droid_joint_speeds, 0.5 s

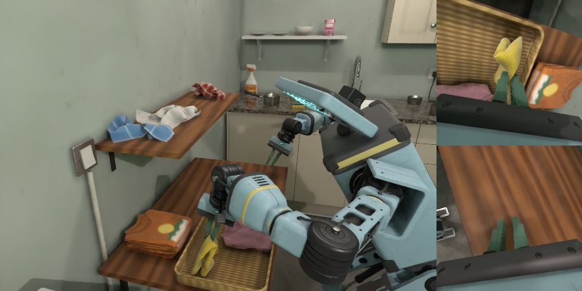R joints 88 88 -55 140 87 -51 -34, 420 -262 878, 42 48 -77, 91 -17 38, 14. L joints 136 67 -92 109 88 -86 132, 535 361 914, 26 -1 -97, 97 0 26, 8. Torso joints 308. Base. Camera 320 1062 1491, 24 -90 -37, -97 -26 -1

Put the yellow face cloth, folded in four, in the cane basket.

[0.00, 0.00, 0.00, 0.00, 0.00, 0.00, 0.00, 0.87, -0.03, 0.12, 0.02, 0.19, 0.09, -0.11, 0.07, 0.93, 0.000, 0.000, 0.000, 0.000]
